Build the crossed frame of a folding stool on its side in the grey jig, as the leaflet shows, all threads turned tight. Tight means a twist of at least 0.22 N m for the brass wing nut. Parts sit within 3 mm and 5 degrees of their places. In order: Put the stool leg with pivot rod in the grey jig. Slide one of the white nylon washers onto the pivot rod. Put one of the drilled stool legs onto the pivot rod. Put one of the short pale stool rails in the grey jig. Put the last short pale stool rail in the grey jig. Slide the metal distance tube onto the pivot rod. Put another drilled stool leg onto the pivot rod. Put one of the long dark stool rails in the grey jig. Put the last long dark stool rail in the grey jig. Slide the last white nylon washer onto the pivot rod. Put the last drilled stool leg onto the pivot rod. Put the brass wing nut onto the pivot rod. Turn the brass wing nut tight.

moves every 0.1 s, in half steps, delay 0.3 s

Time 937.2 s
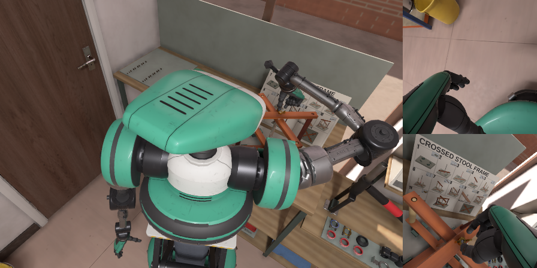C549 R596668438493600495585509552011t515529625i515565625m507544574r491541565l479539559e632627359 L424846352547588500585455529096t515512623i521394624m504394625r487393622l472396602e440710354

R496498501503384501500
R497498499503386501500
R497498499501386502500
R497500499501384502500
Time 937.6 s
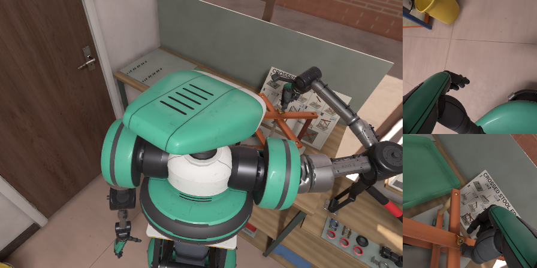C549 R596666438500600490505510599012t515528625i515566625m507544574r491541566l479539560e635633346 L424846352547588500585455529096t515512623i521394624m504394625r487393622l472396602e440710354

R496500498501380502500e490486556
R496500498500382500500
R496498498500386500500
R497500495500396500500
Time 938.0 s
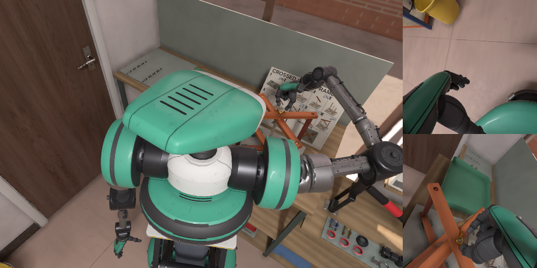C549 R595666438507600493429510569012t515528625i515566625m507544574r491541566l479539560e635633349 L424846352547588500585455529096t515512623i521394624m504394625r487393622l472396602e440710354

R498500497500410500500e476484560
R498504497497432499500
R499506498497452499500
R501506497499472498500
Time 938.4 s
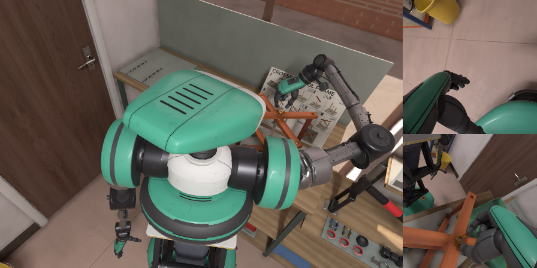C549 R595666438509600501401509494012t515528625i515566625m507544574r491541566l479539560e631631363 L424846352547588500585455529096t515512623i521394624m504394625r487393622l472396602e440710354

hold
hold
hold
R500512500500504500500t500503500i500499500
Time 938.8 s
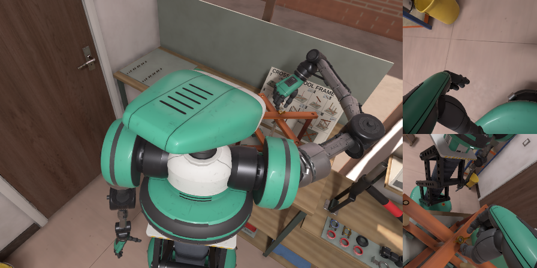C549 R595667437508600504410508458012t515528625i515566625m507544574r491541566l479539560e628629370 L424846352547588500585455529096t515512623i521394624m504394625r487393622l472396602e440710354

R502524499500508500500t501507499i501495499m500500499r500500499l500500499
R502524499500512500500t500501500i500498500m500500501r500500501l500499500
R503516501500516500500l500499500
R501510502500526500500l500500501
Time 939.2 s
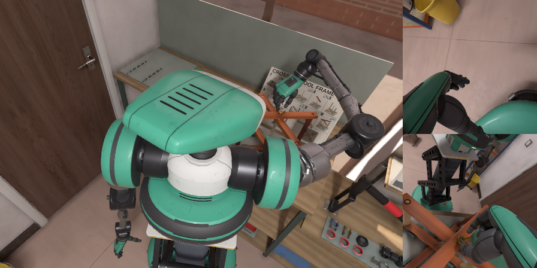C549 R595668437508600504410509458011t515528625i515565625m507544574r491541566l479539560e628629370 L424846352547588500585455529096t515512623i521394624m504394625r487393622l472396602e440710354

R500506500500540500500t500499500
R500502500500562500500e517500457
R501500502499582503500
R502498503499598503500
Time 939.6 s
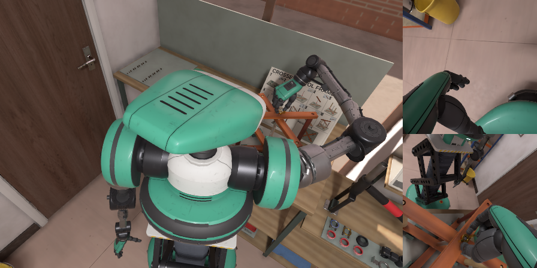C549 R595672437508600503406509467008t515530624i515563625m507544574r491541566l479538560e630631367 L424846352547588500585455529096t515512623i521394624m504394625r487393622l472396602e440710354

R502498503500610500500
R502498503500616500500
R503498505501616502500
R505500504501614502500
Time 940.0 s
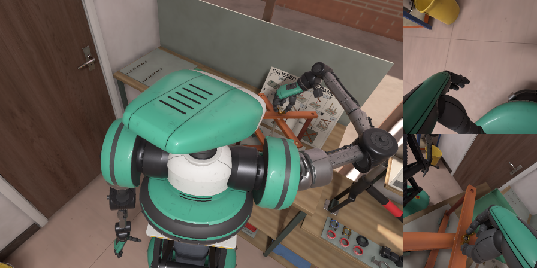C549 R595673437509600497404509525009t514530624i515564625m507544575r491541566l478539560e633632356 L424846352547588500585455529096t515512623i521394624m504394625r487393622l472396602e440710354

R504500502501614502500
R504500502500616500500
R506500501500614500500e498486521
R504498502500588500500
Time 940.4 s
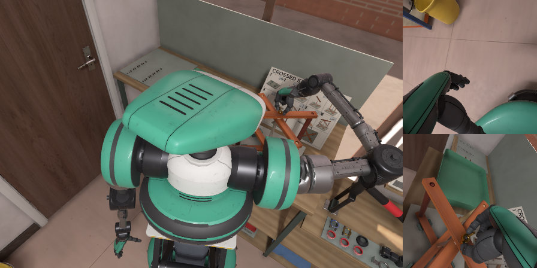C549 R595673438505599491446510584010t515530624i515564626m507544575r491541566l478539560e636634344 L424846352547588500585455529096t515512623i521394624m504394625r487393622l472396602e440710354

R498500501500482500500
hold
hold
hold
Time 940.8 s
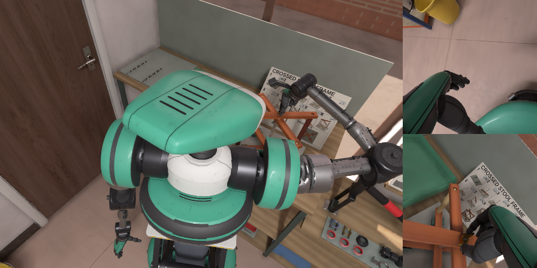C549 R596672438498600491525509596009t515529625i515563625m507544575r491541567l478539560e635633347 L424846352547588500585455529096t515512623i521394624m504394625r487393622l472396602e440710354

hold
R500498500500516500500
R501498502500532500500
R500498500500538500500
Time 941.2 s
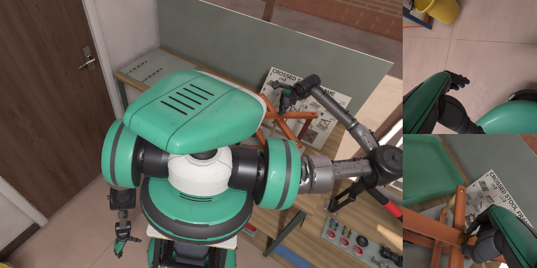C549 R596673438499600490509510599009t515529625i515564625m507544575r491541567l479539560e636634344 L425846352547588500585455529096t515512623i521394624m504394625r487393622l472396602e440710354

R500498500500538500500
R500500500500538500500
R500500500500540500500
R502500499500540500500
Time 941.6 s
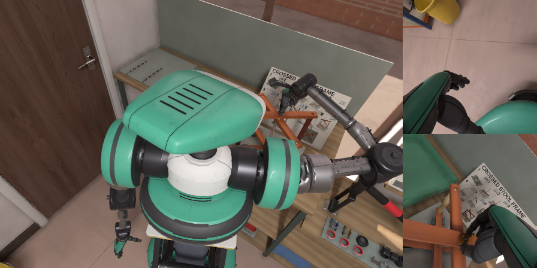C549 R596672438497600491527509596009t515529625i515564625m507544575r491541567l479539560e635633346 L424846352547588500585455529096t515512623i521394624m504394625r487393622l472396602e440710354

R502500499499538498500t501501500
R500500500499538498500
R500500500498540501500
R500500500498540501500t502502500
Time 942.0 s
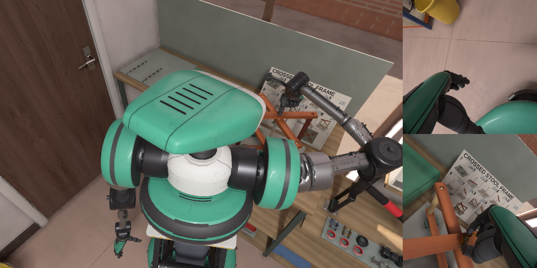C549 R596672438495600493554509584010t514529624i515564625m507544575r491541567l479539560e635632351 L424846352547588500585455529096t515512623i521394624m504394625r487393622l472396602e440710354

R502500499499536498500
R500500500499522498500
R500500500500508500500t502502499
hold
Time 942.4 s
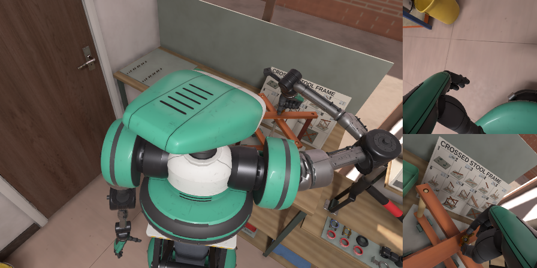C549 R596672438493600494573509568010t514529625i515564625m507544575r491541567l479539560e633630357 L424846352547588500585455529096t515512623i521394624m504394625r487393622l472396602e440710354

hold
R500498500500514500500
R501498502500526500500t502502500
R499498503500532500500
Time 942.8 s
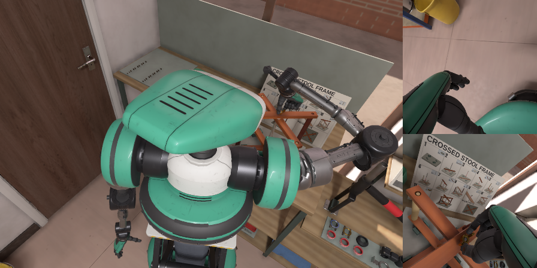C549 R596672438493600495582509557009t515529624i515564625m507544575r491541567l479539560e632630359 L424846352547588500585455529096t515512623i521394624m504394625r487393622l472396602e440710354

R500498500500532500500
R499498498500532500500
R501500497500532500500
R500500500497532499500
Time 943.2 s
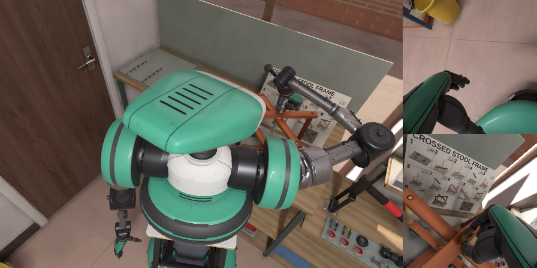C549 R596672438492600496589509544009t515529624i515564625m507544575r491541567l479539560e631629362 L424846352547588500585455529096t515512623i521394624m504394625r487393622l472396602e440710354

R500500500497532499500
R500500500500532500500e489486520
R500498500500530500500e490478514
R502498499500520500500
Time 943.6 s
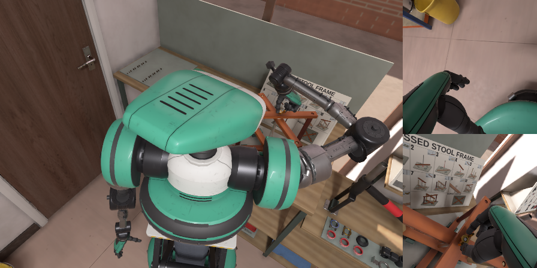C549 R596672438491600498597509522009t515530624i515564625m507544575r491541567l479539560e629629367 L424846352547588500585455529096t515512623i521394624m504394625r487393622l472396602e440710354

hold
hold
hold
R501492502500482500500t502501500i500502500e504486488
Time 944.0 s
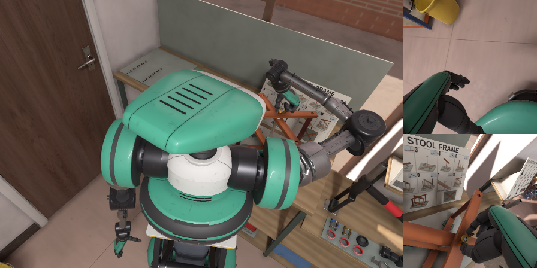C549 R596672438492600500600508502009t515530624i515564625m507544575r491541567l479539560e627626370 L424846352547588500585455529096t515512623i521394624m504394625r487393622l472396602e440710354

R501484502500462500500t502500500e510482472
R501478502500438500500e518494456
R499476503500416500500t500500499e524510443
R499478503503398501500t500499500
